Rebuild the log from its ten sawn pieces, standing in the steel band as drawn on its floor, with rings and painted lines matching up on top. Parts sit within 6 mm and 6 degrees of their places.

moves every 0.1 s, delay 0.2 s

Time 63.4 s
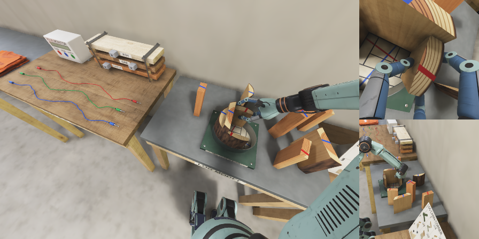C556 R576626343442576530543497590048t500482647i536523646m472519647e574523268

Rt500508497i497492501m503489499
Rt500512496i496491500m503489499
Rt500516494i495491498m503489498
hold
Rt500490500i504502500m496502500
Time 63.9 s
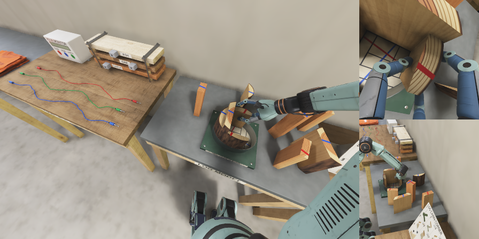C556 R576628343442576531543496590048t500479648i537521648m472516647e575524269

Rt500490498i507504500m493504500
Rt500492497i510505501m490505500
R499501500t500492498i505503500m494504500
Rt500497501i499500500m501500500
Rt500500502i496498499
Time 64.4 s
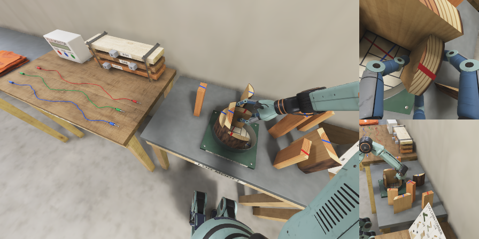C556 R576628343443576531543496590062t500471646i542524648m467519647e575524269

Rt500503502m504498500
hold
Rm501499500
Ri499499500
hold
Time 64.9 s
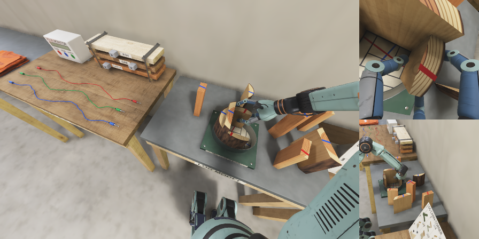C556 R575628343442576531543496590061t500470647i541524647m468519647e575524269

hold
R503491501499501500500t500483499i500500499m492504499
R507481503499502499500t500482499m491505499
R510470505498504499500
R514462507497505499500m496502500
R519458509495507499500
R524456511494509498500
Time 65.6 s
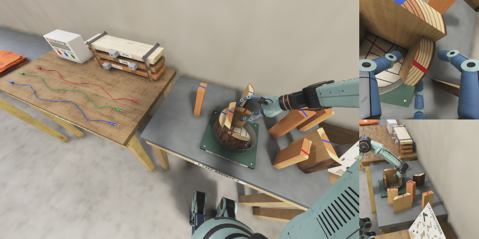C556 R578621344444577531546497589077t500454647i541523646m460523646e574522266

R531463514494512498500
R536472517493514498500
R540485517492515497500
R542494515492516497500
R542499513493517497500
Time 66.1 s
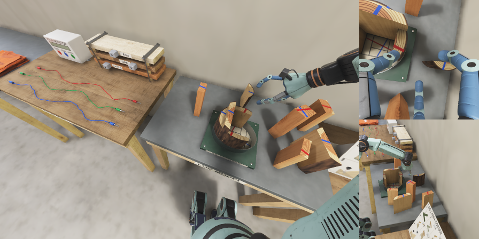C556 R593600351453582532562505578079t500452646i541523646m459524646e575521264

R541500510494518496500
R541500507494518496500
R542499504494518496500
R542500501495518496500
R541500498495517496500
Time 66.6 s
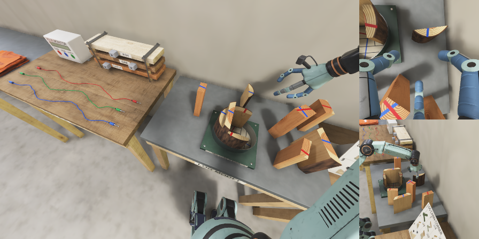C556 R616599357468589532583510554079t500452646i541523646m459524646e583528270

R541500494496517496500
R541500491497518496500
R542500488497519496500
R542500486497519496500
R542500484498518496500
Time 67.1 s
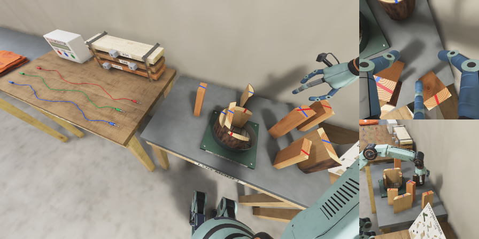C556 R639599355485593532597508523079t500452646i541523646m459524646e590533272

R542500481499518497500
R539501481499517497500
R535504483499516497500
R524510488500510497500
R514515493500506498500
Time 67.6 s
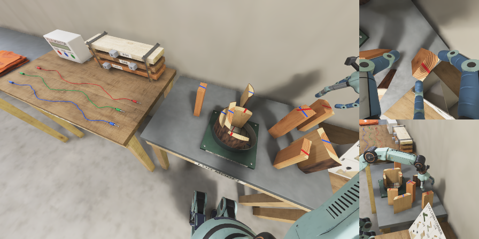C556 R662599346501595531599503489079t500452646i541523646m459524646e597535269

R505511497
hold
hold
hold
R501507500
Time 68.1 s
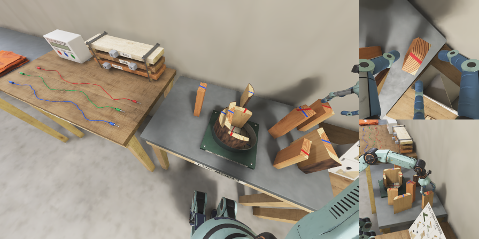C556 R670604343506595530598501478079t500452646i541523646m459524646e599536269

R501514501t500507499i491495499m509495499
R500521501t500504500i497499500m503498500
R500524500t500510499i488493498m512493498
R500521500t500499501i502501501m498501501
R500517500
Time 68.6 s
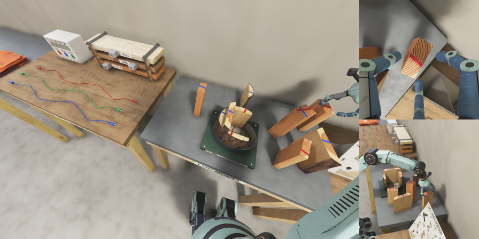C556 R670608343506595530598500478072t500455646i537521646m462522646e599537269

R500510500t500496501m495503501
hold
hold
hold
Rt500515500i489494500m510494500
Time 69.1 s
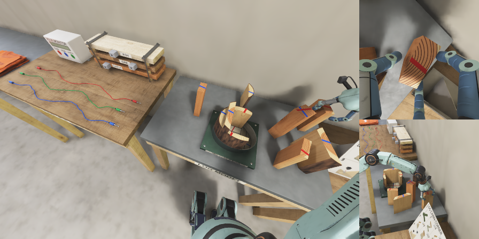C556 R670616343506595530598500478071t500456647i538522647m462522647e600539270

hold
Rt500515500i490494500m510494500
Rt500509500i494496500
Rt500512499i494495499m506496500
Rt500516497i493493498m508494499
Rt500520494i492490496m510491497
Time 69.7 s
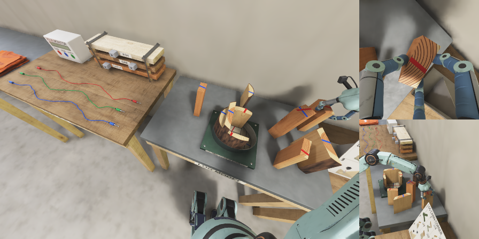C556 R670616343506595530598500478049t500470648i528518647m471518647e600538270

Rt500521492i492487496m510488496
Rt500522490i492484495m508484495
Rt500521490i492482495m506483495
hold
hold
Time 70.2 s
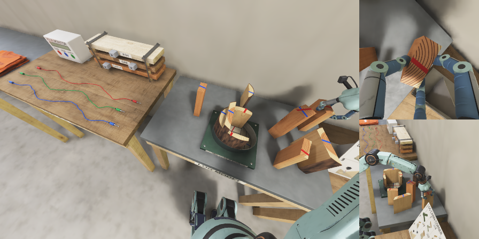C556 R670616343506595530598500478044t500473648i527518647m475519647e600539270

R500490500
R500479500
R500466500
R499456499
R498449499
R496446499500499500500
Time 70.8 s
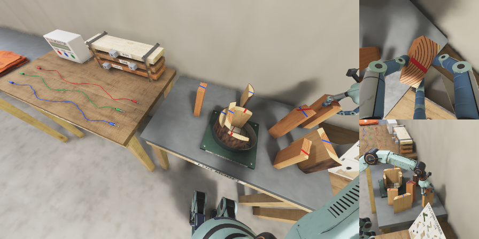C556 R670606343506595530598500478044t500472648i526517647m474518647e599537269

R492445499500497500500
R488447499500495500500
R483448499500493500500
R478451498500490500500
R469457497500486501500
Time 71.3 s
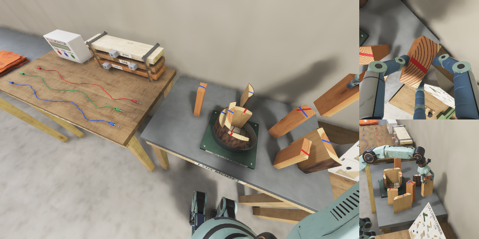C556 R666577342505595530599500483044t500472648i526517647m474518647e598535267

R462466497500484501500
R458477496500482500500
R456488496500481500500
R456495496500481501500
R456498497500481501500
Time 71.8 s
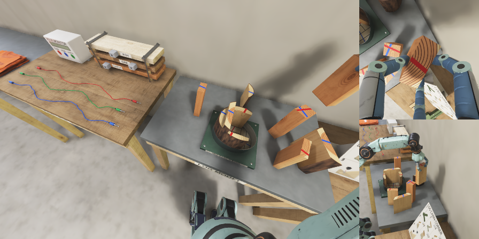C556 R647559341497595531599500512044t500472648i526517647m474518647e591528265

R455500497500481500500
R455500496500480500500
R456499496499481501500
R456499497499481501500
R455499498500481501500
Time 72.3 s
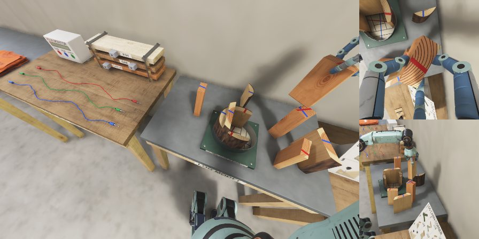C556 R622559339486595528588499547044t500472648i526517647m474518647e576517258

R454498497500481500500
R455498497500481500500
R455499497500480501500
R455500498499481501500
R456501498499482501500
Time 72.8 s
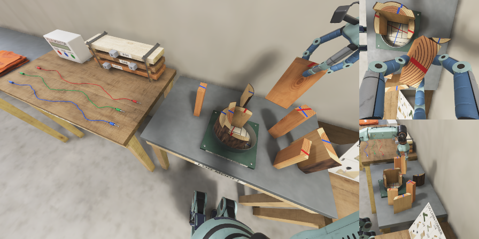C556 R597559337477595521566499575044t500472648i526517647m474518647e566512252

R461511498500483501500
R469522498500487501500
R480525498500492500500
R489521499500495500500
R496512499
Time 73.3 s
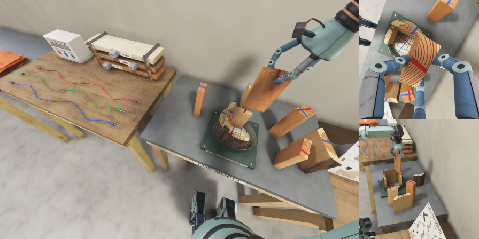C556 R576566336472595512542500591044t500472648i526517647m474517647e560510248

hold
hold
hold
R501503500500501501500
R502507499500501502500
R501510499500501502500
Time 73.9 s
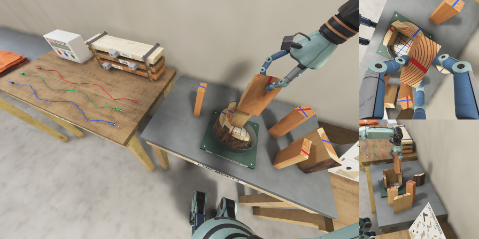C556 R574570335472595512539500592044t500472648i526517647m474517647e559510248

R500512500
R499521500
R498529501
R498535501
R499536501501500500500
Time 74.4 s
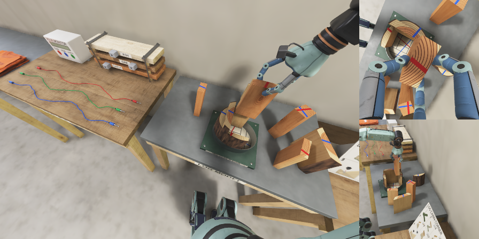C556 R575577335470595512540501592044t500472648i526517647m474517647e559510248

R500536501
R500535501501500500500
R500536501502500500500
R500534500
R500526500501500500500
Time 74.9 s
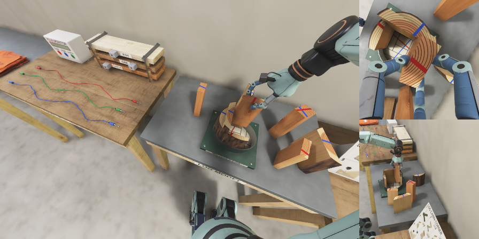C556 R574597336470594513540500592044t500472648i526517647m474517647e561512252

R499517501501500500500
R500510501
R500507500
R500506500501500500500
R500504500
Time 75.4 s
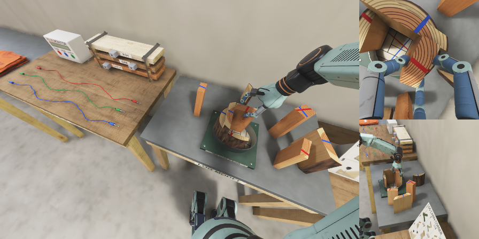C556 R574610337470594515540499592044t500472648i526517647m474517647e562513255

R500502500
hold
hold
Rt500487499i510506500m490506500
Rt500489498
Rt500489498m490506500
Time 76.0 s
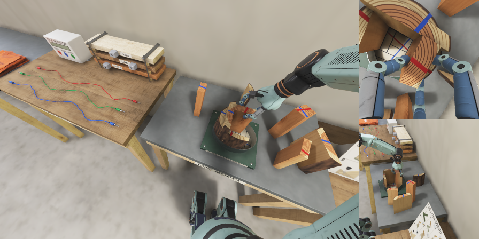C556 R574612337470594515540498592044t500472648i526517647m474517647e562513256

R500501500t500491499i506504500m493504500
Rt500498501i501500500m499500500
Rt500502501i499498500m501498500
Rt500505501m502497500
Rt500504500
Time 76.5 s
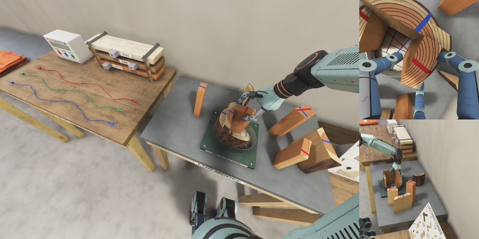C556 R574613337470594516540498592068t500458646i536522647m464523647e562513256

Rt500503500
Ri499499500
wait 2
R500490501500501499500t500492500i504501500m497501500
R501479502500503499500t500484500i511506500m489505500
R502468504501505499500
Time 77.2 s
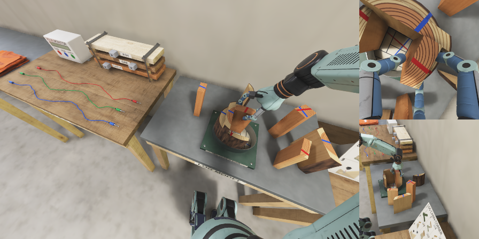C556 R574612337470594516540498592061t500464647i534521647m466521647e562513256

R504462506503508498500
R505467510504512497500
R505476512505515496500
R507488514506516496500
R507496515507517497500
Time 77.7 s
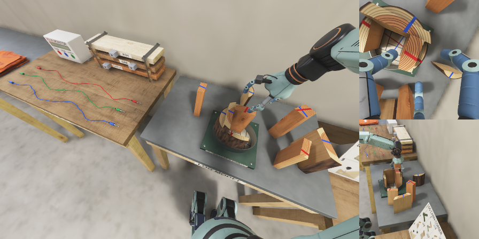C556 R576597340476594523552493585087t500448647i545526647m455525647e560510249

R507500515507518497500
R507500515507518497500
R507500515507517498500
R508500516508517499500
R508500517507517500500
